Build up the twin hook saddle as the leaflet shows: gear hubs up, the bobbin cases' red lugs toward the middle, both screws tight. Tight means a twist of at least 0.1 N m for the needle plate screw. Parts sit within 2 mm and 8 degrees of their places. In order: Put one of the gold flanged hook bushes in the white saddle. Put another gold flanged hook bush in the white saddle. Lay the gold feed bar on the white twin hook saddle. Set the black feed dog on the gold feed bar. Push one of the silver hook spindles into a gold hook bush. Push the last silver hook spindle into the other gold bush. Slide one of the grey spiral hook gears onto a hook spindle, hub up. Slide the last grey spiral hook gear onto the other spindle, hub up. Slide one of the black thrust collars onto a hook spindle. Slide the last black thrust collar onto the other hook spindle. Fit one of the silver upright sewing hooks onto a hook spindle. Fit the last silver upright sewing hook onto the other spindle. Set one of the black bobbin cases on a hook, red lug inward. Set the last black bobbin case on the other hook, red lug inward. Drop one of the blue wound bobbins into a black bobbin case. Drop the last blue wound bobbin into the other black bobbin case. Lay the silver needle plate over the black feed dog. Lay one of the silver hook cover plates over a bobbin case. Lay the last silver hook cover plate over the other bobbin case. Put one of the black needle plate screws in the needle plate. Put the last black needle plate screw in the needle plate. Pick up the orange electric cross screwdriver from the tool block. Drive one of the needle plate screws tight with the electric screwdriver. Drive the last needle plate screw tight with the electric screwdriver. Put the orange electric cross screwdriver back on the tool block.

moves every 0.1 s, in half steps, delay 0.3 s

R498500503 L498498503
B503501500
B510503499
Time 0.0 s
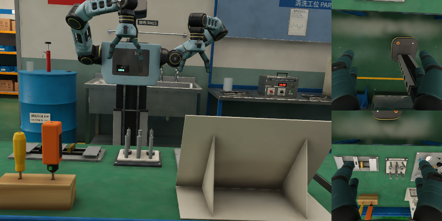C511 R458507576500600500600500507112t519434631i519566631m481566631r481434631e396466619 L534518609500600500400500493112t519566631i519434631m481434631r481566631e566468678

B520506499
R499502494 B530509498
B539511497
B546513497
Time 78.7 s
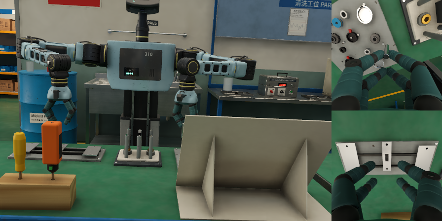C511 R401570539500600500600500504039t518472631i519527631m481527631r481473631e348504594 L516564540501600500414500550005t518510631i519489631m481494630r481506630e579512577

L432528490499550502500
L464556494499528502500
L487574500
L499580502
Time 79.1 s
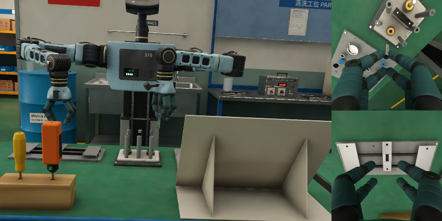C511 R400570539500600500600500504039t518472631i519527631m481527631r481473631e348504594 L496559536501600501446500584005t518510631i519489631m481494630r481506630e565510566

L503578502
L503570502
L503548502
hold
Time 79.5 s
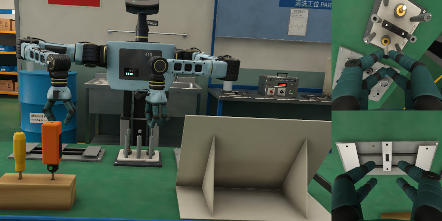C511 R400570540500600500600500504039t518472631i519527631m481527631r481473631e348504594 L493571536500600501453500588005t518510631i519489631m481494630r481506630e564516565

hold
hold
hold
L504500501
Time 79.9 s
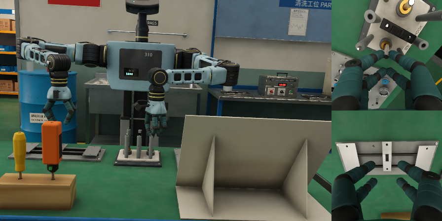C511 R400570539500600500600500504039t518472631i519527631m481527631r481473631e348504594 L493578536500600500453500588005t518510631i519489631m481494630r481506630e564518565

L507502501
L507504501
L504508501
L502510501
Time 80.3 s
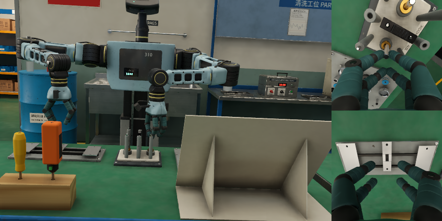C511 R400570540500600500600500504039t518472631i519527631m481527631r481473631e348504594 L494578536500600500453500588005t518510631i519489631m481494630r481506630e564518566

L502510501
hold
hold
hold
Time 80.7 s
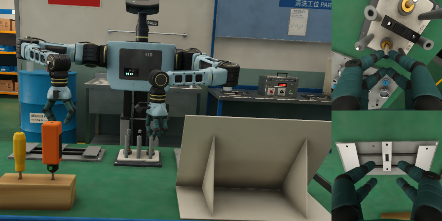C511 R400570540500600500600500504039t518472631i519527631m481527631r481473631e348504594 L494580535500600500453500588005t518510631i519489631m481494630r481506630e564519566

L500500503
hold
hold
L502510501
L503518502
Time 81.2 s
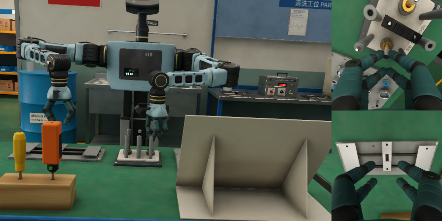C511 R400570540500600500600500504039t518472631i519527631m481527631r481473631e348504594 L494581535500600500453500588005t518510631i519489631m481494630r481506630e564519566

L503524502
L502520504
L500514503
hold
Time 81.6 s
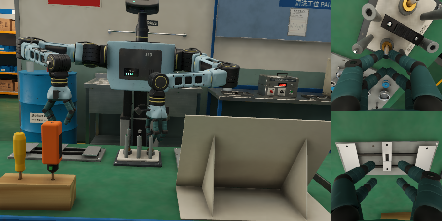C511 R400570540500600500600500504039t518472631i519527631m481527631r481473631e348504594 L494582535500600500453500588005t518510631i519489631m481494630r481506630e564520566

hold
hold
hold
Lt500497499i500506498m500504499r500496499
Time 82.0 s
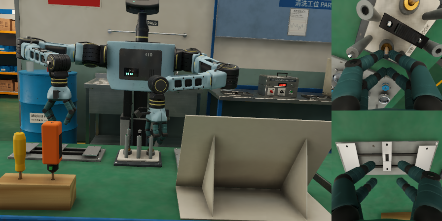C511 R400570540500600500600500504039t518472631i519527631m481527631r481473631e348504594 L494585536500600500453500588005t518510631i519489631m481494630r481506630e564521566

Lt500499500i500499500m500499500r500499500
Lt500502500i500498500m500498500r500502500
Lt500504500i500496500m500496500r500504500
Lt500506500i500496500m500494500r500507500
Li500497499m500494500
Lt500502500i500499500m500495501r500505501
Lr500503501
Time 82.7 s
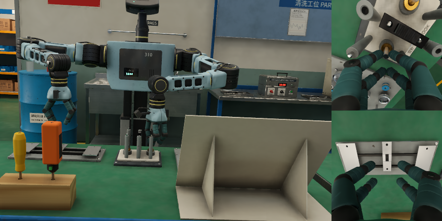C511 R400570540500600500600500504039t519472631i519527631m481527631r481473631e348504594 L494585536500600500453500588010t518512631i519486632m481492630r481508630e564521566

Li500501500m500498501
hold
Lr500501500
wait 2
L502474501t500507500i500492500m500491500r500509500
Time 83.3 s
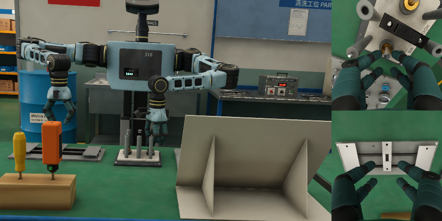C511 R400570540500600500600500504039t518472631i519527631m481527631r481473631e348504594 L494585536500600500453500588016t518516631i519484631m481485631r481515631e564521566

L502446501
L503418502r500507500
L510408503
L544430499500494500500m500499500
L583468494500488500500
R502498501 L616520492501482498500
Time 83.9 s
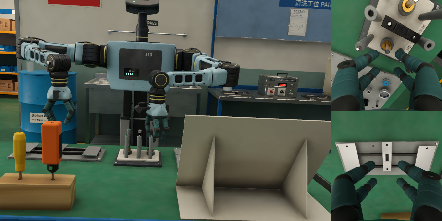C511 R400570539500600500600500504039t518472631i519527631m481527631r481473631e348504594 L494578535500600500453500588029t518522632i519477632m481478631r481522631e564518566

L629562492501480498500
L627586494501480498500
L617590493500482500500
L595578496500486500500
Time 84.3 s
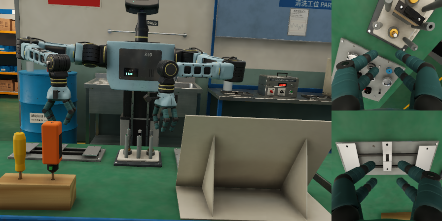C511 R400570540500600500600500504039t518472631i519527631m481527631r481473631e348504594 L504571535500600500448500586031t518523632i519476632m481477631r481523631e572515571

L571562497498490499500
L541540499
L520520500498496499500
hold
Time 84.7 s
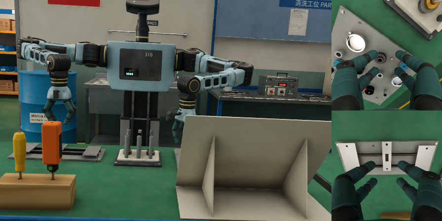C511 R400570539500600500600500504039t518472631i519527631m481527631r481473631e348504594 L524585533499600500440499580031t518523632i519476632m481477631r481523631e582519582

hold
hold
L500516503
L500534503
